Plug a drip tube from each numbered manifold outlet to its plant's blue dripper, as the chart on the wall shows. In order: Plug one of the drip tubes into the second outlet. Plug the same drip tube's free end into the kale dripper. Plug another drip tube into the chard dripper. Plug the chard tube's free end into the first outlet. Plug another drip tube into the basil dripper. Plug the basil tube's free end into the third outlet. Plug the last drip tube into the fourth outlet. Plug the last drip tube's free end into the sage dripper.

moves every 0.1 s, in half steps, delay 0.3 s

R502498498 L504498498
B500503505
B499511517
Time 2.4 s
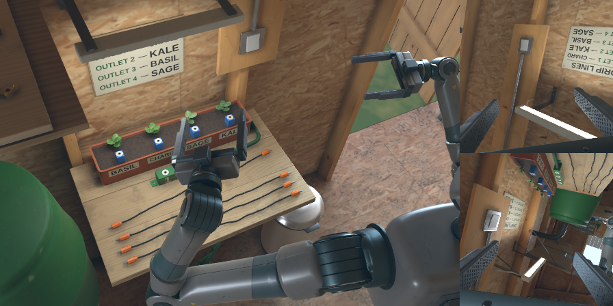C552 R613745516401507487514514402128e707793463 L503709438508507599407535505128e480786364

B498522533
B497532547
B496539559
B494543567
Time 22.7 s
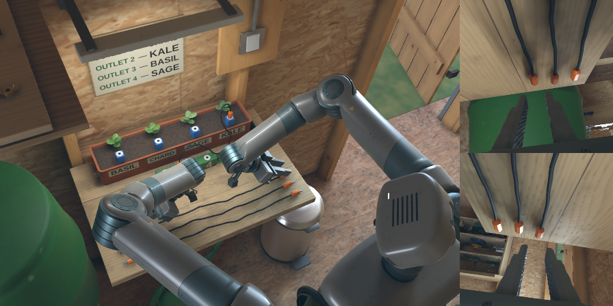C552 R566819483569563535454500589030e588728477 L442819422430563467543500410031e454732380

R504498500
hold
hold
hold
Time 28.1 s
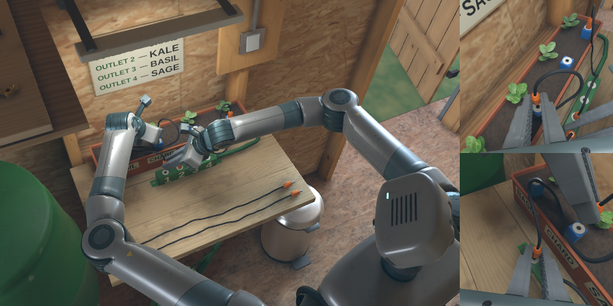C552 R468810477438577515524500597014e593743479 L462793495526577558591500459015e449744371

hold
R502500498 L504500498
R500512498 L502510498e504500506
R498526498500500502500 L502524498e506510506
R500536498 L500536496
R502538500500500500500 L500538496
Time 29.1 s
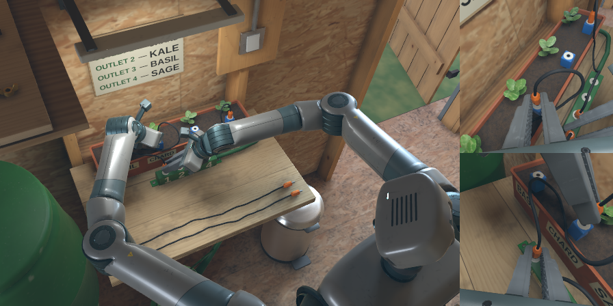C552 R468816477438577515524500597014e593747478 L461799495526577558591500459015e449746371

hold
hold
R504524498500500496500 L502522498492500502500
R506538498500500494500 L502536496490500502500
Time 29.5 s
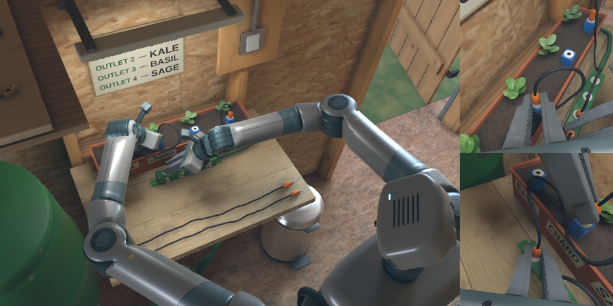C552 R468816477437576515524500597014e593748478 L461799495525577559591501459015e449747371

R506550498498500492500 L502546496488500504500
R506554498498500490500 L502554496488500504500
R510556498 L500556492
R514556497 L498554488
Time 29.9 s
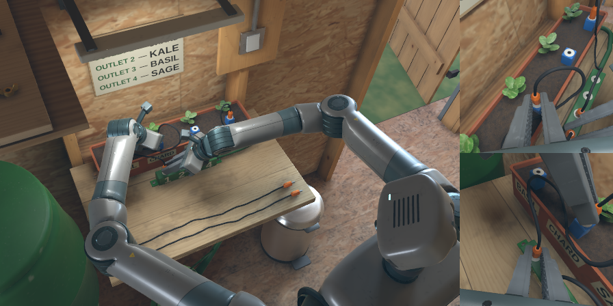C552 R468817477437576516524499597014e593749477 L461800495525578557591501459015e450747372

R512554498 L498550490488502500500
R508548500 L500542494488502500500
R504524500496502492500 L502520496492502498500
R500502500498502498500e496494500 L502498500496500498500
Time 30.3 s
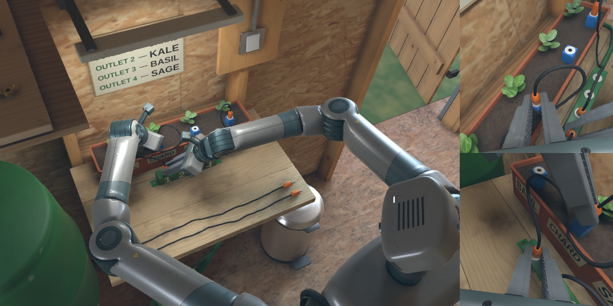C552 R468818477437576516524499597015e593750477 L461801495524578558591502460015e450748372

R500498500e500488502 L502494500498500498500
R500496500e498492500
Re496496498
hold
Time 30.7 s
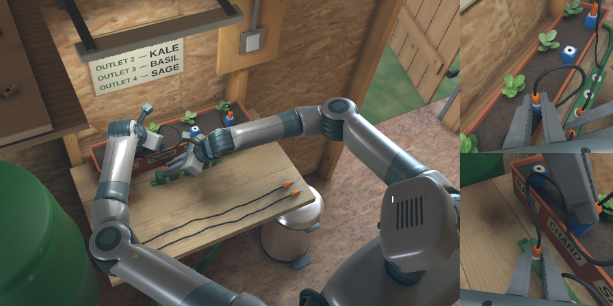C552 R468818477437576516524500597014e593749477 L461801495525578557591500459015e450748372

hold
hold
R502512498500500498500
R504530498500500496500
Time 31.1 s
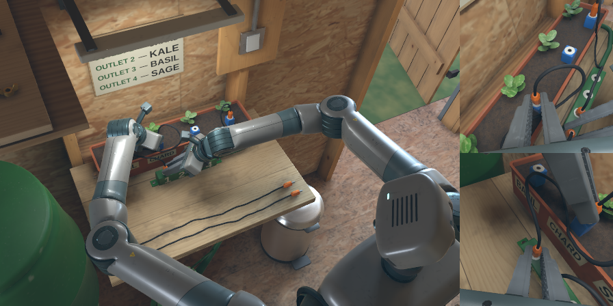C552 R468818477438577515524500597014e593748478 L461801495526578556591500459015e450747372

R504544498498500492500
R506556498498500490500
R508560496
R510556494
R514552497
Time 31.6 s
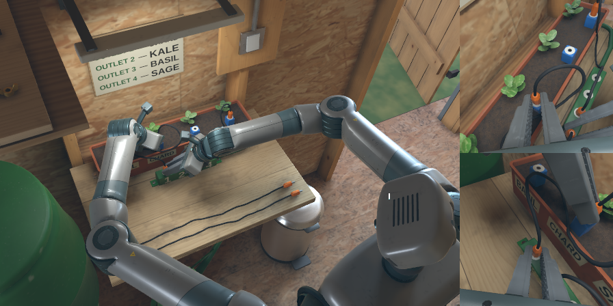C552 R468818477438577515524500597014e592749477 L461801495525579557591501460015e450747372

R514552501
R508552500
R504552500
R506552498
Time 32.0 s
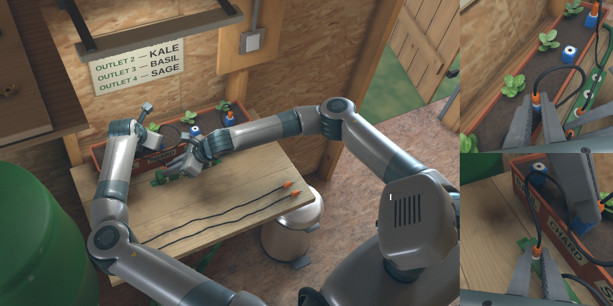C552 R468819477437576516524500597014e593750477 L461801495525579557591501460015e450747372

R508546498
R506522498498502494500
R502498500500502500500e496496500
R502492500
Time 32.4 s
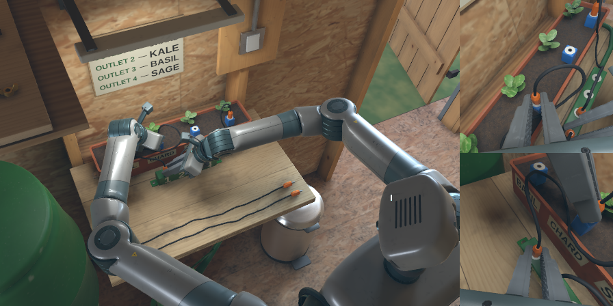C552 R468820477437576516524500597014e592750477 L461801495524579557591501460015e450747372

hold
hold
hold
hold
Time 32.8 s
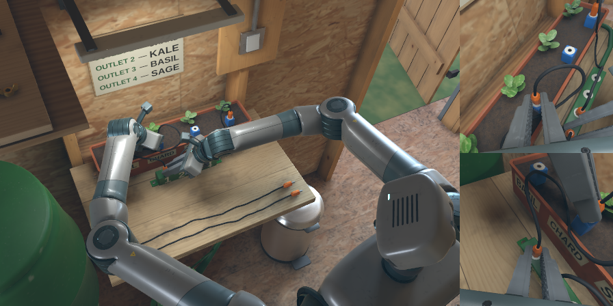C552 R468820477437576516524500597014e593749477 L461801495525579556591500459015e450747372

R502494498500500500516 L504496498502500500516
R508490498 L502492494
R534466493500498498500 L493470468498502504500
R566444487502498492500 L482448441494504506500e471458465
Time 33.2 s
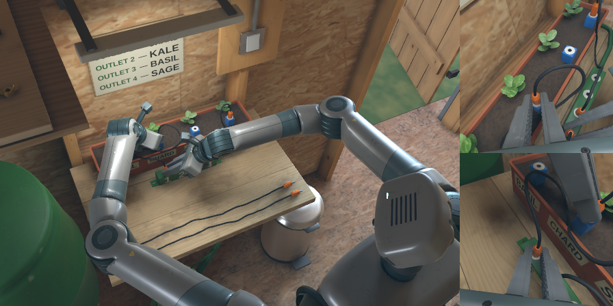C552 R468820477438576516524500597016e593749477 L461801495525579556591500459026e450747372

R591430484503492480500 L475434419485508515500e468438461
R605430482505488466500 L474438407477512523500
R615442483504486458500 L476452403469514529500
R620450485504484454500 L476464401467516531500
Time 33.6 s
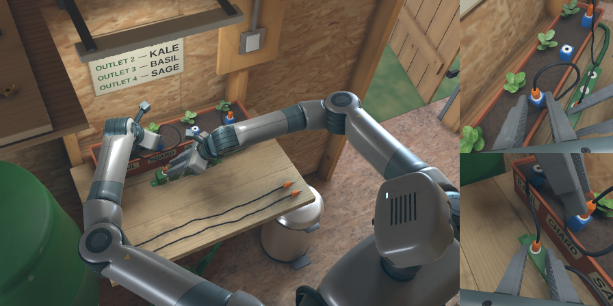C552 R475813475440578515523498597030e598744481 L458795489524581554591502458031e446742366

R622458485504484452500e516416507 L478474399465516531500e494462494
R624464489504484450500e514422503 L478482397465516531500e494448488
R628470489504484450500e514434501 L482492395465516531500e491450484
R630476489504484450500e516444501 L482498393465516533500
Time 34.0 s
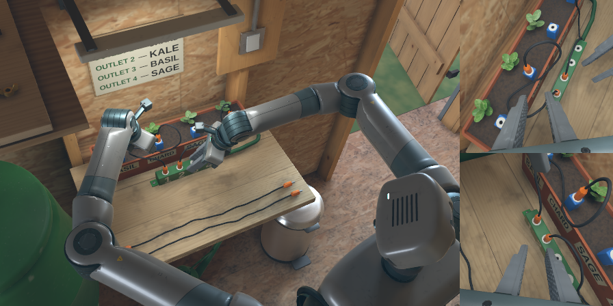C552 R493804473458590514514491599030e603729484 L454788473514591538586509449031e443732362

R630482491504482452500e512452500 L484506395465516533500
R630488495504484452500e508456498 L484512397465516533500
R626496495504484450500 L486520398465516531500
R626500497504484450500 L486524400465516531500
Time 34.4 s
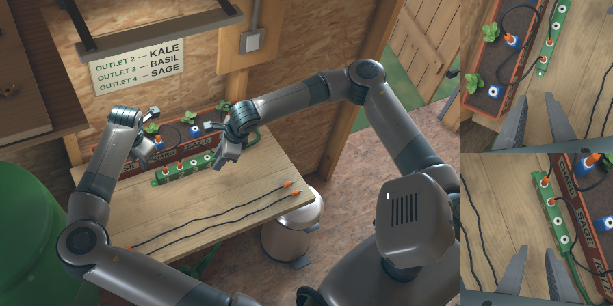C552 R513800472482597514502486599030e607719484 L451787456499598520579513440031e441724358

R622506497504484450500 L488530402465516531500
R620512499504484452500 L488534404465516531500
R614516499504484452500 L488540410465516531500
R608522500504484452500 L491544414465514531500
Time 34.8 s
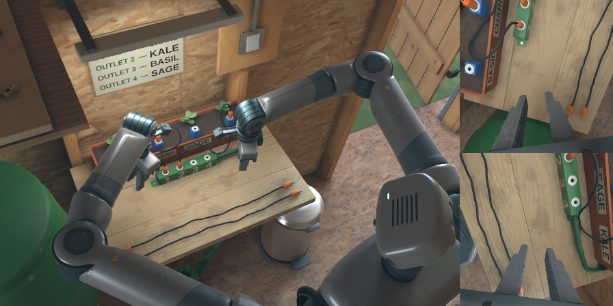C552 R533800472506599516489485598030e608713484 L449791440482598503571514431031e440721356

R600526500506484452500e470504491 L491550422467514533500
R592532500506484452500 L491552426467516533500
R584536501506484452500 L491556434467516531500e515516535
R576540503504484452500 L494556442467516531500e524508551
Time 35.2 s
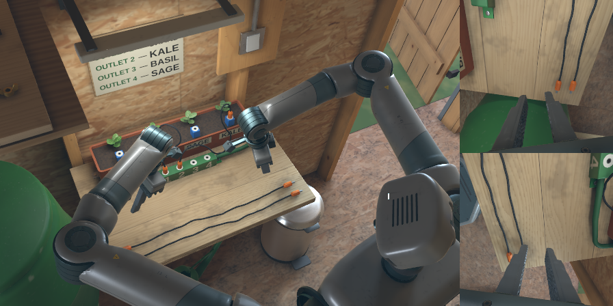C552 R550803472530593520476487596030e607713484 L447798426465593487562512423031e440722357

R564546503504484452500 L494558452465516531500e533504565
R554548504504484454500 L494560460465516533500e537516571
R542554502506484454500 L495562468467516531500
R530554503506484458500 L495560476469514529500
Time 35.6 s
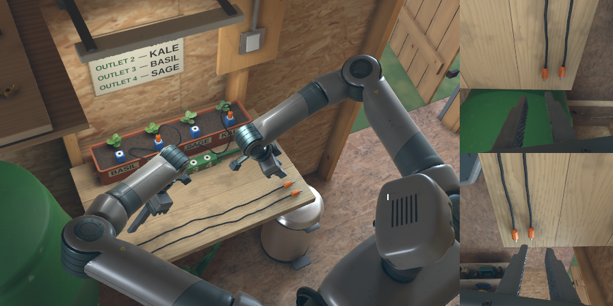C552 R563809472551582526465492593030e600717482 L445808417448581475553508415031e443723363

R518540501505488470500 L495542486479510521500
R510522500
hold
hold
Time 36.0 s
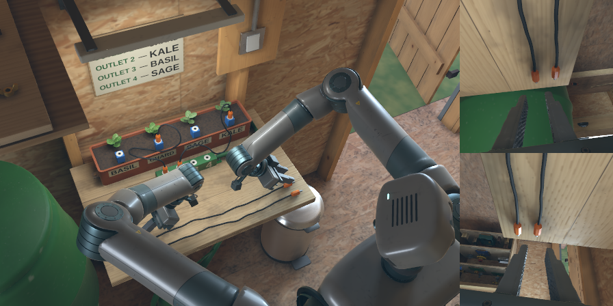C552 R568818473567567533456499590030e589726478 L444818413433566467545500411031e449729374

L504498498
R502498500500500500500
hold
R502502500 L500502500
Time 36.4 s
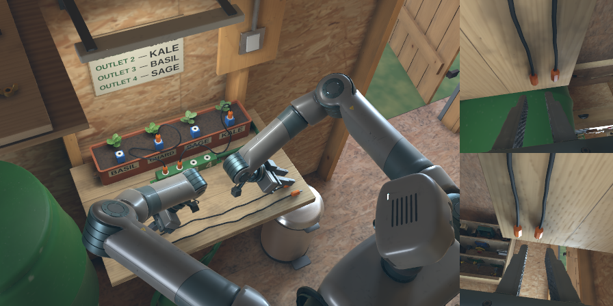C552 R569819473568565535455500589030e588727477 L444819412431565466544500410031e450730375

R506520502500498500500 L496520496500498500500
R508542504 L492542492
R508554504 L492556492
R506554502500498500500 L494554496500498500500
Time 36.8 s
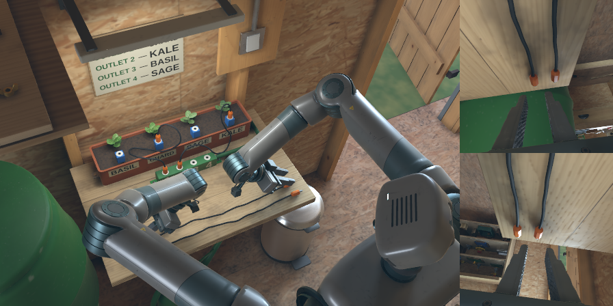C552 R569820473568565535455500589030e588728477 L444820412432565466544500410031e450731375

R504538500 L498538498
hold
hold
R502500498500500500470 L502500498500500500470
